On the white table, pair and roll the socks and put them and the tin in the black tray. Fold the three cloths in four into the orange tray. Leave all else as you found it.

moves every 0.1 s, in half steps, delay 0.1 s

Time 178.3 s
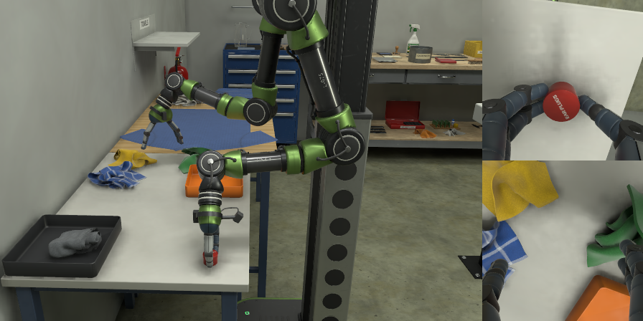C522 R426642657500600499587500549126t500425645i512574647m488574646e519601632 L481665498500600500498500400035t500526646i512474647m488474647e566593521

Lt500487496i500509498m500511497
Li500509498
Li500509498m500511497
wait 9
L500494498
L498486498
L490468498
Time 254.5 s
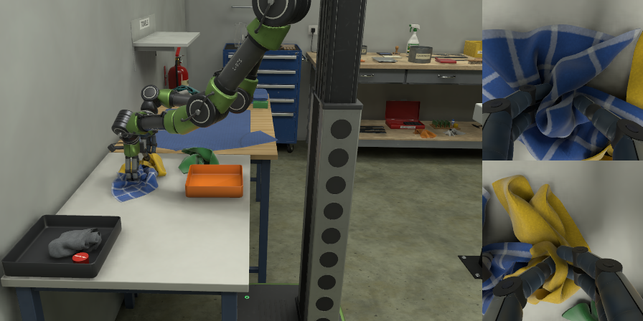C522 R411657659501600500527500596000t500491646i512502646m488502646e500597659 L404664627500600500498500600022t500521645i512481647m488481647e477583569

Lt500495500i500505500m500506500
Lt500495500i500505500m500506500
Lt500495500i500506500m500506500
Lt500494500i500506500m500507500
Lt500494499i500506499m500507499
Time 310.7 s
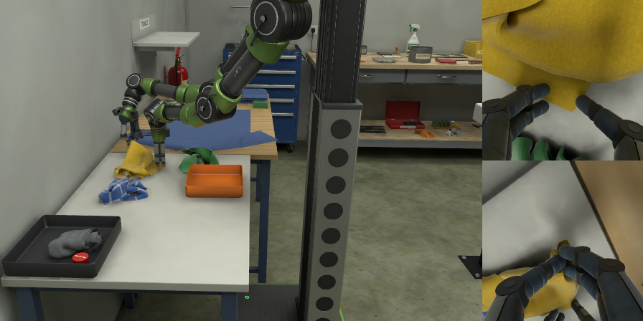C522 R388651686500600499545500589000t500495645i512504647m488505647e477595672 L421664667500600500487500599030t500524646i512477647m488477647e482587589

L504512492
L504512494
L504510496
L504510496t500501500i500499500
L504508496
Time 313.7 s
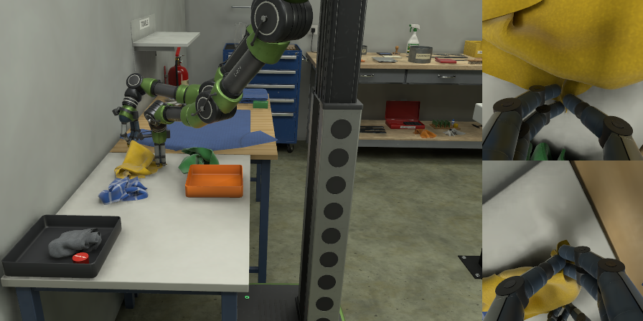C522 R388651686500600499545500589000t500495645i512504647m488505647e477595672 L422666666500600500487499599000t500509646i512490647m488496647e482587589

L502502496i500516493
hold
L502504496
Li500513494
hold
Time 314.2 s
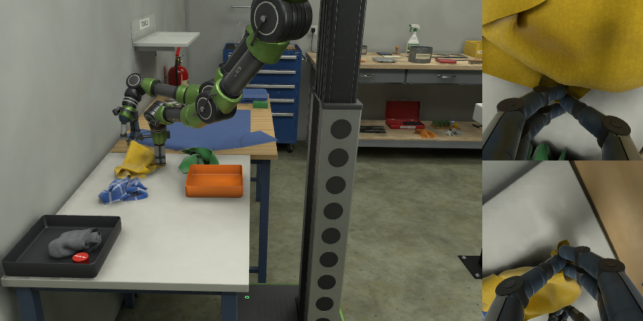C522 R388651686500600500545500589000t500495645i512504647m488505647e477595672 L422666666500600500487500599000t500505644i512495645m488497646e482587589

hold
L504506498
hold
L504504496
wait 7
L504506496
hold
hold
hold
L502504496
hold
hold
R502496498
R502496496502502500500 L504500496
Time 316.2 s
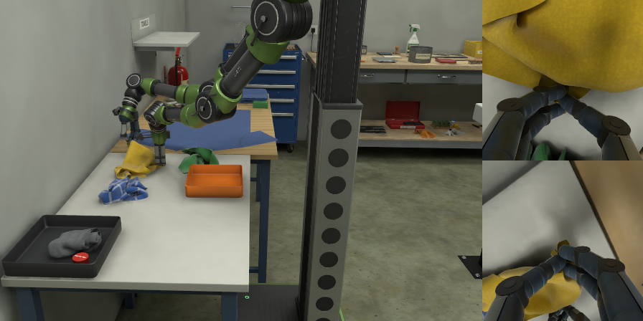C522 R388651686500600499545500589000t500495645i512504647m488505647e477595672 L422666666500600501487499599000t500505644i512495645m488497646e482587589

R506492494502504500500 L504494496
R510488494500508500500 L504484496
R514482492500512500500 L502474492
R516478490500516500500 L502464486500502500500
R516474490502516500500 L499460472500504500500
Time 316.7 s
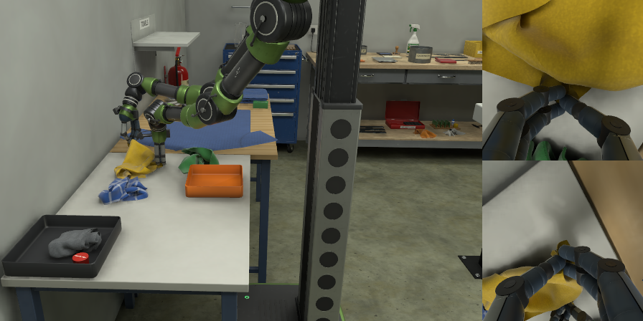C522 R389649685500600500549500587000t500495645i512504647m488505647e479596671 L422664666500600500487500599000t500505644i512495645m488497646e483588588

R516474490502516500500 L497456462500506500500
R518476490500516500500 L495456450498506500500
R518476488500514500500 L493454446498506500500
R520478488500512500500 L491454442498506500500
R520478488500512500500 L489454442500508500500
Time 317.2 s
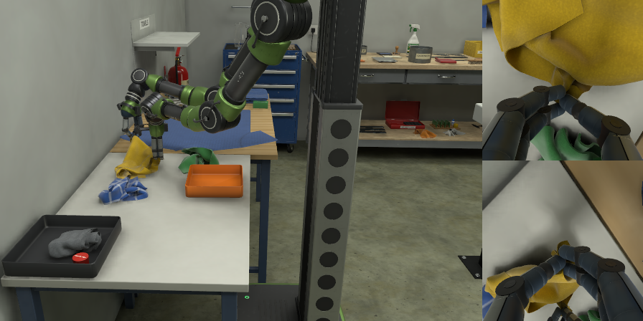C522 R392644683500600500559500581000t500495645i512504647m488505647e483599669 L421656658500600500491500600000t500505644i512495645m488497646e486593581

R520478488500512500500 L485454442500510500500
R520478486500510500500 L483456444500512500500
R520476486500510500500 L477456444498514500500
R520476488500510500500 L475458444498514500500
R520478488500510500500 L475458444500516498500
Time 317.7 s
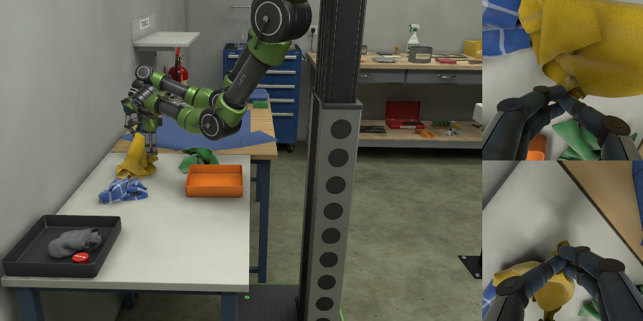C522 R396640681500600500565500576000t500495645i512504647m488505647e488602667 L417646646499600500498500600000t500505644i512495645m488497646e486596575

R520478488500510500500 L477460444500514498500
R520480488500510500500 L479462450500514500500
R518482490500508500500 L481468456498510500500
R512486494500506500500 L487476470500508500500
L492484482
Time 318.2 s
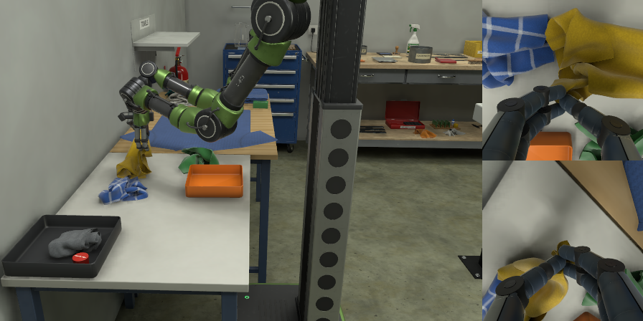C522 R399636679500600500570500571000t500495645i512504647m488505647e491603665 L412638636500600500508500600000t500505644i512495645m488497646e483596572

R504496498 L498492490
hold
L502498496498500500500
hold
hold
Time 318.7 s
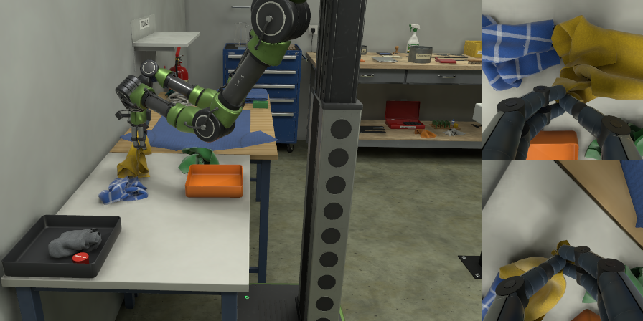C522 R400635679500600500571500570000t500495645i512504647m488505647e492604665 L411637633500600500510500599000t500505644i512495645m488497646e482595571

hold
R502496496 L500496496
R504490492 L498492492502500502500
R506480482500502504500 L492480482502498504500
R507468472500502508500 L487468470502498508500
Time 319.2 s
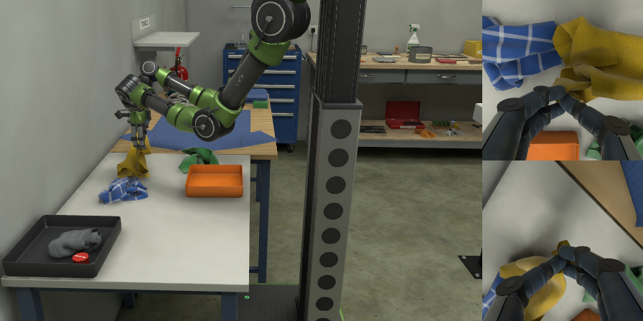C522 R400634678500600500571500570000t500495645i512504647m488505647e492604665 L410636633499600500510501599000t500505644i512495645m488497646e481595571

R509456460500500512500 L479456458500496510500
R511446454500500514500 L475446452500496514500
R511440450500500516500 L473440446500494514500
R511438452500500516500 L473438446502494514500
R509436452500500516500 L479436446502496514500
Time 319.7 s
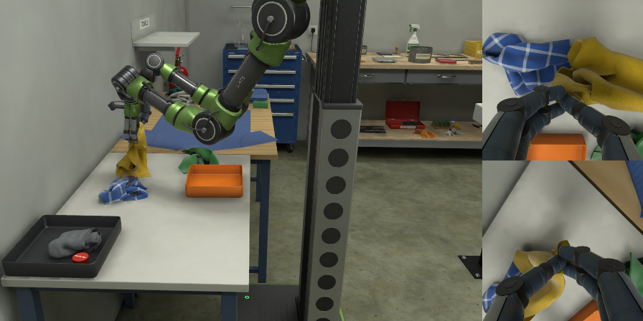C522 R402624670491600500572507570000t500495645i512504647m488505647e495605662 L405626624491600500507500600000t500505644i512495645m488497647e482596568

R507434454500500516500 L483434446500496516500
R507434456500500516500 L491430448500496516500
R505432460500500516500 L495428450500496518500
R503432460500500516500 L501426452500496518500
R503432462500500516500 L503428454500496518500
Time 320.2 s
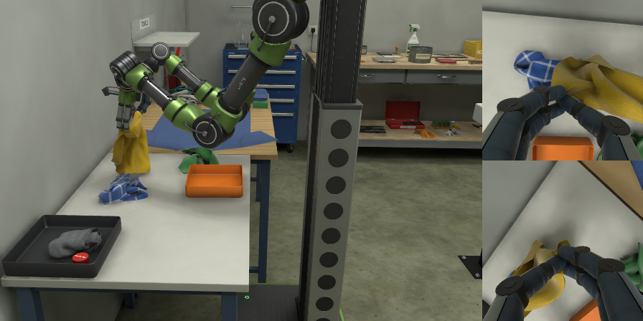C522 R402610661479598501570515570000t500495645i512504647m488505647e498606659 L402611613479598501504500600000t500505644i512495645m488497647e482598564

R501438464500500514500 L503434458500496514500
R501446470500500512500 L503444464500498512500m500516491
R502462478500500508500 L502460474500498508500
R502478486 L502476484
L502488492
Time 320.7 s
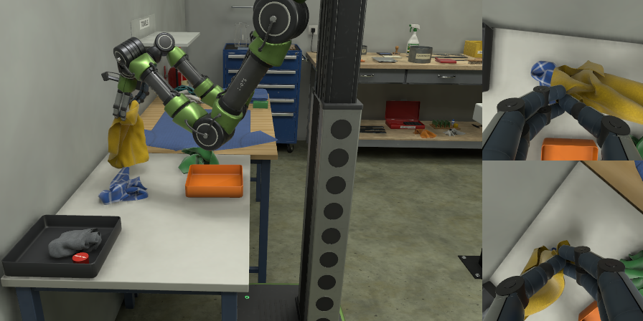C522 R402599654470595501569521570000t500495645i512504647m488505647e496606657 L402599605470595501502500600000t500504644i512495645m488497647e482598561

R502496498 L502494498500500502500
hold
R504498500500500502500
hold
hold
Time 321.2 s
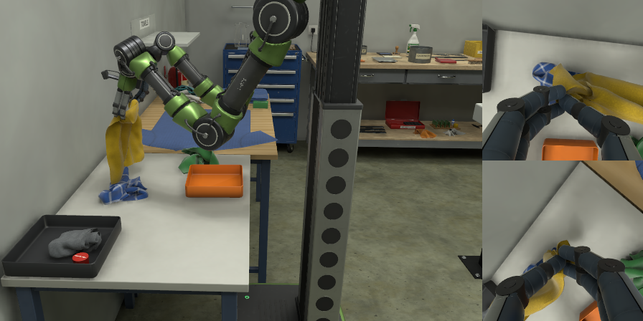C522 R402599654469595501568521570000t500495645i512504647m488505647e496606657 L401599605469595501502500600000t500504644i512495645m488497647e482598561

R502498498
hold
hold
hold
hold
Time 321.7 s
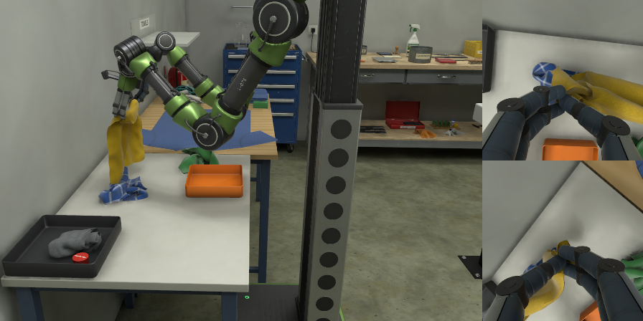C522 R402599654469595501568521570000t500495645i512504647m488505647e496606657 L401599605469595501502500600000t500504644i512495645m488497647e482598561

hold
hold
hold
L502500498
hold
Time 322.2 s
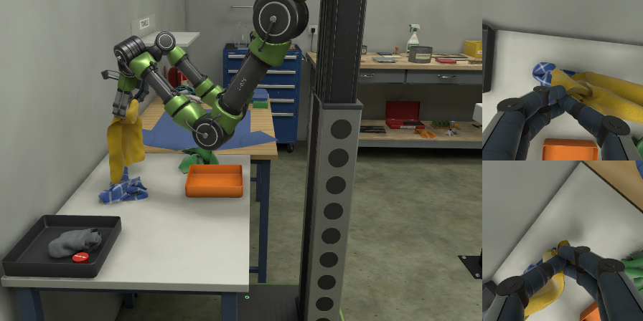C522 R402599654469595501568521570000t500495645i512504647m488505647e496606657 L402599605469595501502500600000t500504644i512495645m488497647e482598561

hold
hold
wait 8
R502496500 L502496496
R502494500 L502494492
R502492502 L502492490500502500500
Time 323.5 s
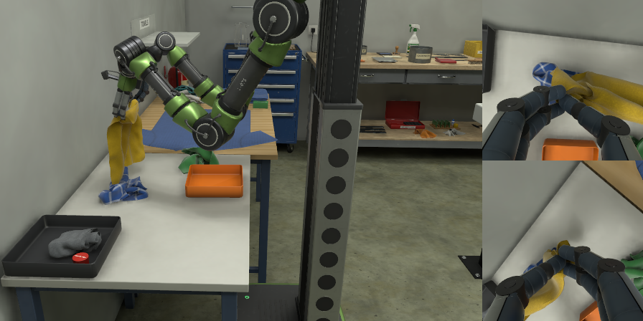C522 R402598654469595501568521570000t500495645i512504647m488505647e496606657 L401599605469595501502500600000t500504644i512495645m488497647e482598561

R502490500 L504490488
R502490500 L504490488498502500500
R504490500 L504490488
R504490502 L502490488498502500500
R504490502 L502490488
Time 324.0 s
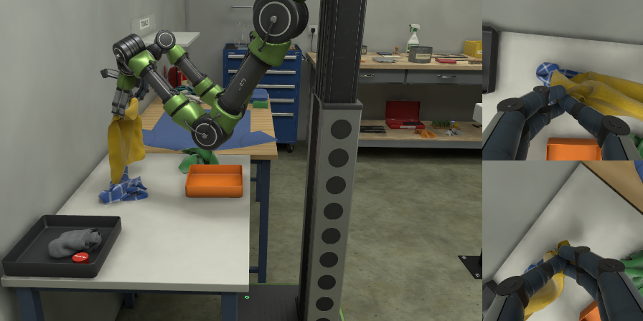C522 R402597654469595501568521570000t500495645i512504647m488505647e495606658 L402597603469595500503501600000t500504644i512495645m488497647e481598561

R502488502498500500500 L502490486
R502490500 L502490486500502500500
R502490500 L502492488
L502492490
R502494500
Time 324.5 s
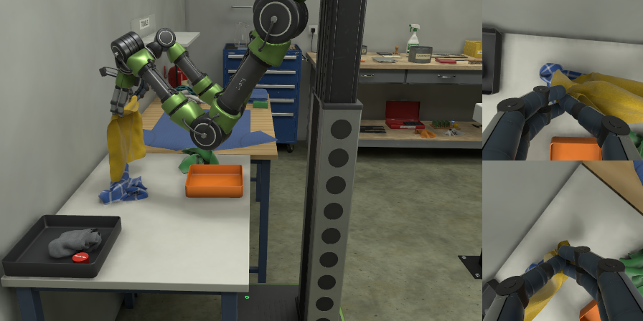C522 R402595655469595500568522570000t500495645i512504647m488505647e494605658 L402595600469595501504501600000t500504644i512495645m488497647e480598560

hold
hold
L502498498
hold
hold
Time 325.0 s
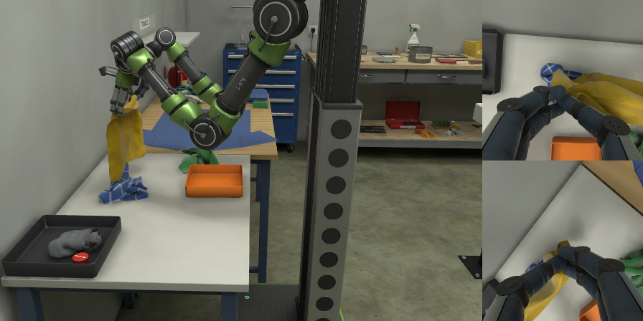C522 R402595655469595500568522570000t500495645i512504647m488505647e494605658 L402595600469595501504501600000t500504644i512495645m488497647e480598560

hold
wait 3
R502496498
R502492498 L504492498
R502480498e498482500 L504482498e498482500
R504466498e500466500 L502466498e500466500
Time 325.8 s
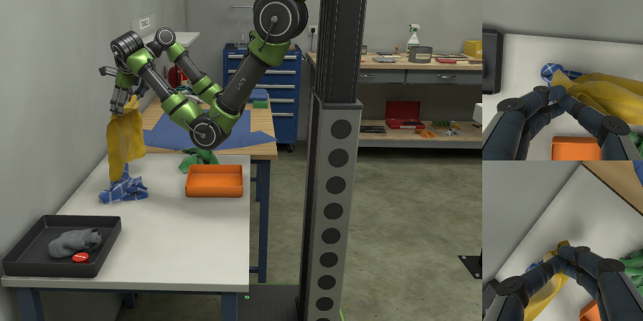C522 R402594655469595500568522570000t500495645i512504647m488505647e493605658 L402595600470595501504501600000t500504644i512495645m488497647e480598560

R504452498e500452500 L502452500e500450500
R504440498e494446500 L502440500e496444502
R502436500e490444500 L504436500e494442502
R502434500e490442500 L502436498e492442502
R502440500e494444500 L502440498e496444502
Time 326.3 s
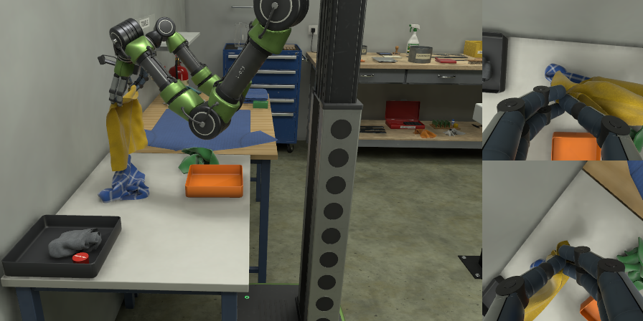C522 R402585655469595500568522570000t500495645i512504647m488505647e493596658 L402585600469595501504501600000t500504644i512495645m488497647e479588560

R502444498e496446500 L502444498e498444500
R502448498e500446500 L502448498e500448500
R502448498e500446500 L504448498e500448500
R504446498e500446500 L504448498e500446500
R504442500e496444500 L502444498e498444500
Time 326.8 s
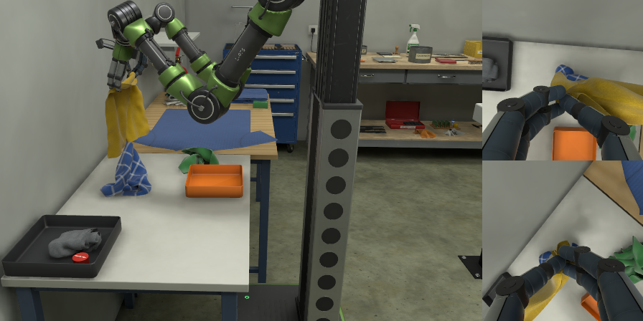C522 R402573655469595500568522570000t500495645i512504647m488505647e492584658 L401573600469595501504501600000t500504644i512495645m488497647e479577560

R504444500e498446500 L502444500e498444500
R502444500e498446500 L502444500e498446502
R502448498e498446500 L502446500e498446500
R502448498e498446500 L502448498e500446500
R502448498e500446500 L504448498e500446500
